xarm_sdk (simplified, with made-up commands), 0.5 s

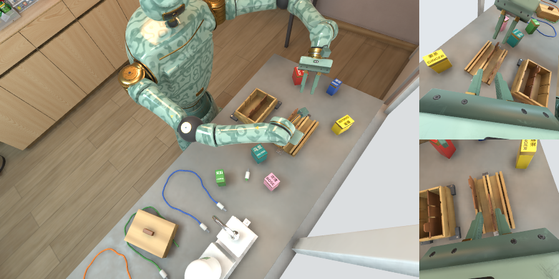R 670 9 97, -1 55 -83, 100 0 -1, 28. L 631 177 138, 27 -72 -64, -94 -35 -1, 28. Base. Camera 792 -409 870, -40 23 -89, 74 65 -17
right.set_servo_cartesian([670.4, 8.7, 97.2, -179.2, -33.4, 89.7])
right.set_gripper_position(214)
left.set_servo_cartesian([631.4, 176.6, 138.1, -179.4, -50.2, -69.9])
left.set_gripper_position(215)
base.move(0.0, 0.0, 0.0)

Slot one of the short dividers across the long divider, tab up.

right.set_servo_cartesian([673.4, 9.5, 79.0, -179.9, -33.1, 89.6])
left.set_servo_cartesian([631.2, 176.6, 138.1, -179.3, -50.2, -69.9])
base.move(0.1, -0.1, 0.0)
